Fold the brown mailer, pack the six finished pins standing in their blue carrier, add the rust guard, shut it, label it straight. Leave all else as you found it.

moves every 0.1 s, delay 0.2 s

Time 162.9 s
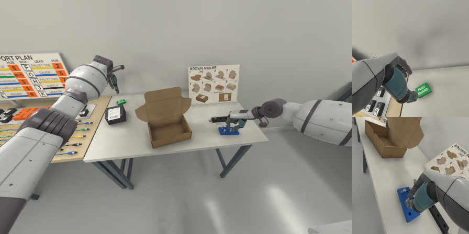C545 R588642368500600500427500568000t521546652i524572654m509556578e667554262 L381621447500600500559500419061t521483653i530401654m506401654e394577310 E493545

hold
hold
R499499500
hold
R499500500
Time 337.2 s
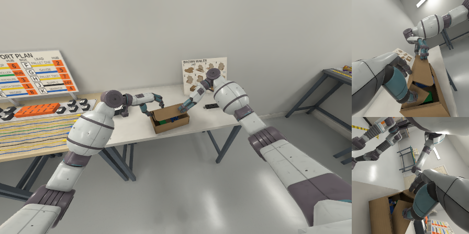C545 R513621392438577511461481410063t522516653i530599654m506601655e598606314 L468620383533591526426542447062t521483653i530401654m506400654e388628265 E493545

R498513495515503493500t498502500m500497500 L501507496502503500500
R497512496513505494500t498502500 L501506496501503500500
R497511497509507495500 L501507497501503500500
R498510497503506498500 L502509497502504500500
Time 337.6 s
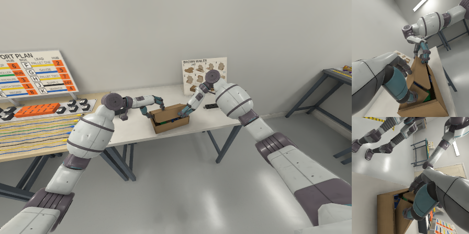C545 R513626391445578528458502409063t522517653i530599655m506600655e603608309 L468622382534590526424543451062t521484653i530401654m506400654e388629264 E493545

R500511498499503501500t498503500m499498500 L502511496502505501500
R501512498498499503500 L503513495502506501500t501497501i500501500
R502512499498497504500t499503500 L503513496502506501500
R501508499 L502510497i500502500
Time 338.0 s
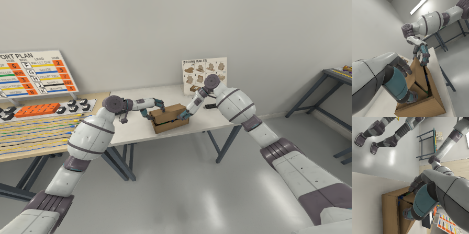C545 R513631389449578537451509413062t520517653i530599655m506599655e607612305 L469626380535590527421544457063t521483653i530400654m506400654e388630262 E493545

R500502500499499502500
R499499501t500502500m500498499 L501502500500501500500
Lt501498499
hold
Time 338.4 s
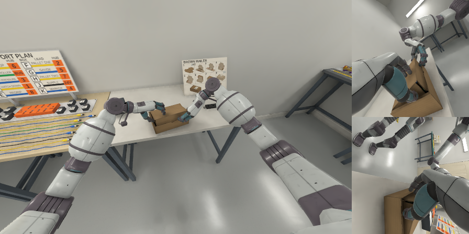C545 R513633389446577534454507412062t520517653i530599655m505599655e606613304 L469629379536589527419544461062t521483654i530400654m506400654e388630261 E493545

R500499501500500500500
L500501500500500501500i501502501
R505498500t500502500 L499502499499502505500
R510496499 L499503498497504510500
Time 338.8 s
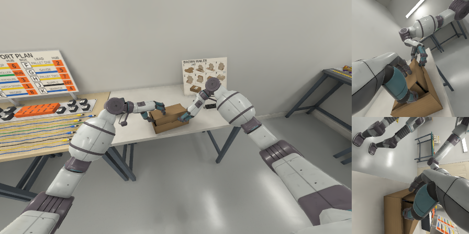C545 R513633389446577534454507412062t521517653i530599655m506600654e606613304 L469629379536589527419544462062t521483653i529401654m506400654e388630261 E493545

R513494499t500502500 L499503498496504512500
R513494499499499500500t500501500 L498502498497504513500
R513492499t500499500m500501501 L499502498497504512500t500501500i500503499
R513489500500500500500 L500502499497504511500
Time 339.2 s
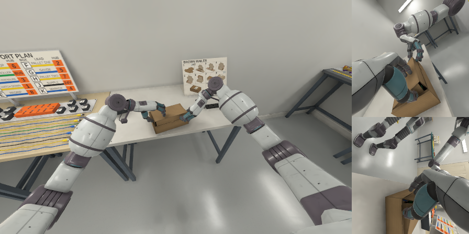C545 R517632388446577534454506411059t521518653i530599655m506598654e609612303 L468630378524595521412530465061t522481653i530400655m506400654e386625267 E493545

R514487500 L501502500497503510500t500502500i500503499
R514487500t500499500 L501502500497502511500
R513487500e510491501 L502502500497503511500
R512488502499501500500 L502503500497503511500i500501500
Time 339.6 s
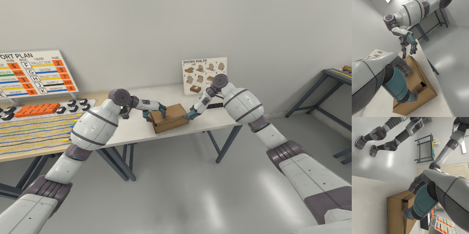C545 R523627388446577534454506411061t521518653i530599655m505599655e613609302 L468631378511598517407516468061t522483653i530402654m506400654e386620273 E493545

R508487508495506499500 L502504500497502511500
R504487514490511498500 L503506499497501512500
R501489518487514497500 L503507500497501513500
R501490518487513498500 L503507500497501512500i500500501
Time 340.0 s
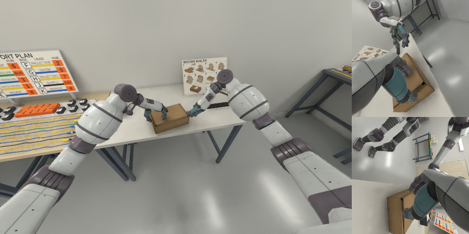C545 R527621391449580532447501415061t521517653i530599655m505599655e614606305 L468632377495599512405499470061t522483653i530402654m506400654e387616280 E493545

R501493511492509499500 L502504500498500507500
R501497504 L500502500499500503500i500499500
hold
R500500501500500500500
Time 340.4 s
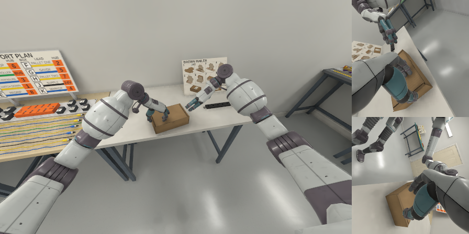C545 R527619395455585528437492423061t521517653i530599655m505599655e611603308 L469633377485598510405488471061t522483653i530403655m506400654e389613284 E493545

R500500501
R500500502499501500500t500502500i500498500m500498500 L499500500i500499500
R499498505495505499500t500505500i500495500m500494500 L496490498i500498500
R499496510490511498500t500509500i500491500m500491500 L492479498501499500500t500498500i500501500m500502500
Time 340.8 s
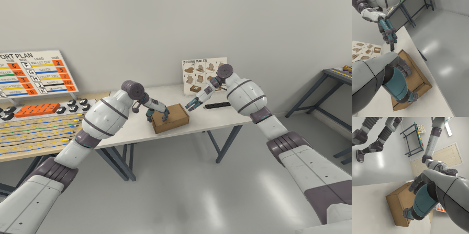C545 R528619395455585528436492423061t521517653i530599655m505598655e611603308 L469633377485598509405488471062t522483653i530401654m506400654e389613284 E493545

R498494513487514497500t500511500i500490500m500490500 L485477499504494498500t500495500i500506500m500505500
R498495513487515497500t500510500i500494500m500494500 L480485499507489496500t500491500i500510500m500508500
R498495512487515497500t500503500i500494500m500494500 L476493500509486494500t500489500i500511500m500510500
R499494512487515498500t500503500 L473496501509485494500t500490500i500511500m500511500
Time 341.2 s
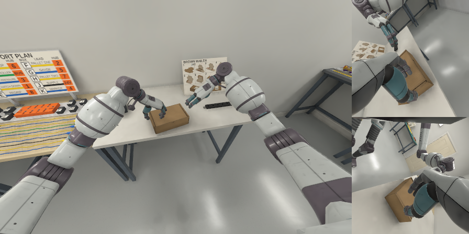C545 R527617399462590522426484435041t521527653i530589655m506588655e609602311 L464626376486598512407491465055t522480653i530405654m506404654e386611283 E493545

R499494513487514498500t500503499i500496499m500498499 L473497501510484494500t500491500i500506500m500511500
R499496513487514498500t501512497i500492498m500496498 L474498501510483493500t500493500i500504500m500505500
R499495513487515497500t500501500i500499500m500499500 L474498501510483493500t500498500i500503500m500503500
R500496513487515497500t500503500i500498500m500498500 L474498501510484494500t500501500i501500500
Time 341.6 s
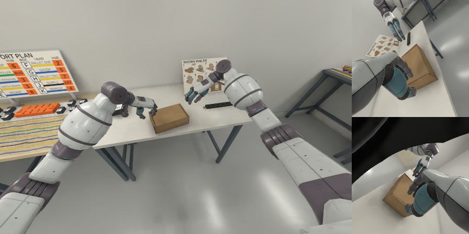C545 R527615404468594511414476456031t521532653i530583654m506584654e606599314 L454624377490597523416504445031t522468653i530416654m506417655e378615271 E493545

R499496513488515497500t500495502i500504501m500502501 L474498502510484494500t500495499i500504499m500504499
R499496512489513498500 L474498502510484494500t499500500i500501500m500501500
R499498508492509499500 L474498501510484494500t500498500m500501500
Rt500499500 L474498501511484494500t501491498i500506499m500503499
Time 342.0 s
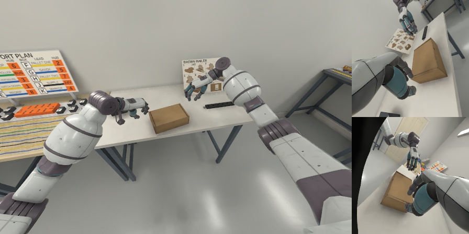C545 R527613409474596498405474482030t522533653i530583655m506583654e602596319 L442623379493593535435522428024t522464653i530420654m506420654e373622254 E493545

L475498501511483494500t500499500i500501500m499500500
L475499502510483494500t500502501i500499501m500498501
L475499502510483494500
L474499502510483495500m500499500
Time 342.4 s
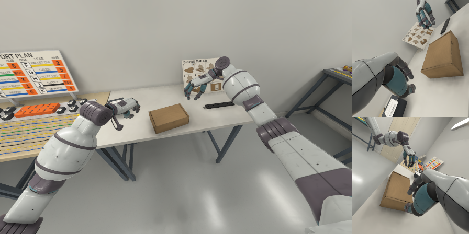C545 R527613410474596496405473486031t522532653i530584655m506584655e601595319 L431621379492588546455538419021t522462653i530421654m506420654e375629242 E493545

L475499502510483495500
L476498503510483495500
L476499503510483494500
L476498502510483494500
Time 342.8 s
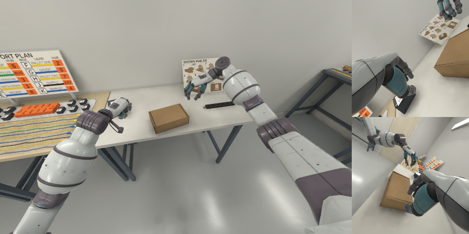C545 R527613410474596496405473486031t522532653i530584655m506584655e601595319 L421620380487582556479552418024t522464653i530420655m506420654e385639233 E493545

L475499502510483495500
L475498503510483495500
L476499503510483495500
L476499503510483494500
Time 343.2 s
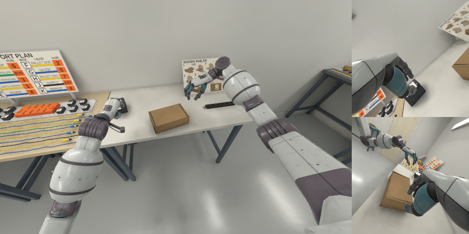C545 R527613410474596496405473486031t522532653i530584655m506584655e601595319 L411619381481576562499563423024t522464653i530420655m506420654e396646229 E493545

L476499503510483494500
L478499503509483495500e544512504
L486500502506489497500e524505503
R500500500 Le510502501
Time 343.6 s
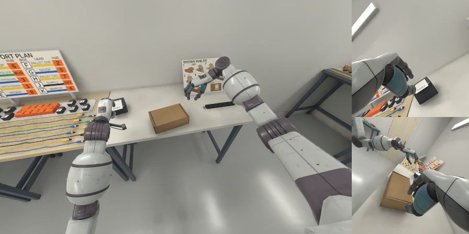C545 R527613410474596496405473486031t522532653i530584655m506584655e601595319 L399617382472568567525573436024t522464653i530420655m506420654e420655229 E493545

hold
L500501501500499501500
hold
hold
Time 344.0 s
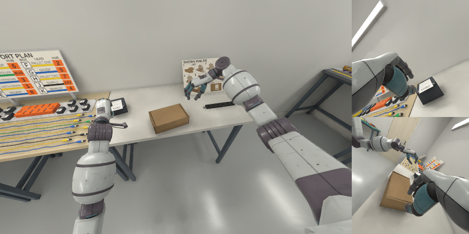C545 R527613410474596496405474486031t522532653i530584655m506584655e601595319 L398617383470567568527574439024t522464653i530420655m506420654e423656229 E493545

hold
hold
L501500499
R500499499 L501499498
L501499498
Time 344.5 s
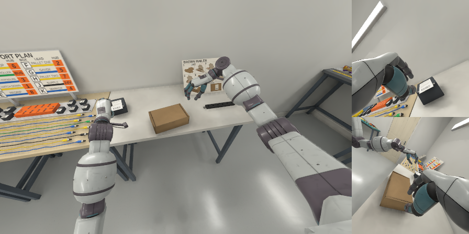C545 R527613410474596496405474486031t522532653i530584655m506584655e601595319 L398617383469567568527574439024t522464653i530420655m506420654e424656229 E493545

L500499499
hold
hold
L499521512506499502500e499501493
L499540523512499505500e508503490
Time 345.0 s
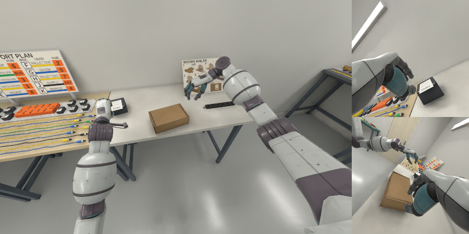C545 R527613410474596496405474486031t522532653i530584655m506584655e602595319 L398617382469567568527574439024t522464653i530420655m506420654e423656229 E493545

L500547525513500506500e520505494
L501535522512500506500e534506503
L500530520511500505500e549505511
L500523520507501503500e543502517
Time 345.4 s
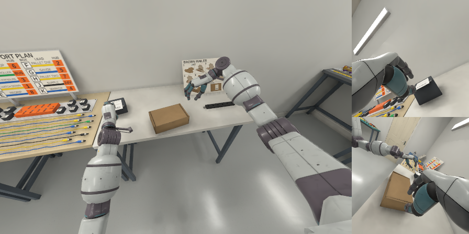C545 R527613410474596496405474486031t522532653i530584655m506584655e602595319 L397629389465556575524583449024t522464653i530420655m506419654e427657227 E493545

L497513520e525498520
L493504520e508496521
L490503518e501496519
L494501513e499497513
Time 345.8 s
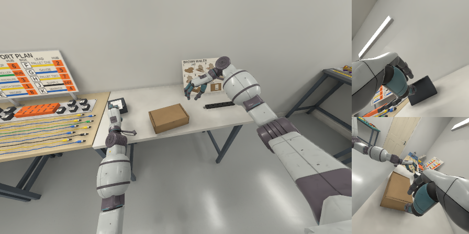C545 R527613410474596496405473486031t522532653i530584655m506584655e601595319 L396637398464547580519588457024t522464653i530420655m506419654e441658233 E493545

Le499499505
hold
Lt500498500i500503500m500501500
Lt500495500i500506500m500504500
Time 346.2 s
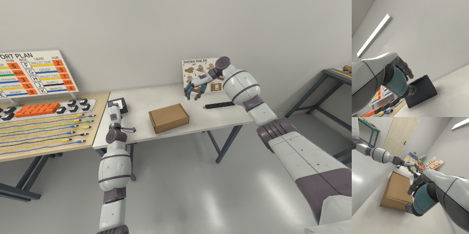C545 R527613410474596496405474486031t522532653i530584655m506584655e602595319 L394638403463547580519588457024t522464653i530420655m506419654e442657238 E493545

Lt500494500i500507500m500505500
Lt499495500i500507500m500505500
Lt499495500i500507499m500505500
Lt500495500i500507499m500505500
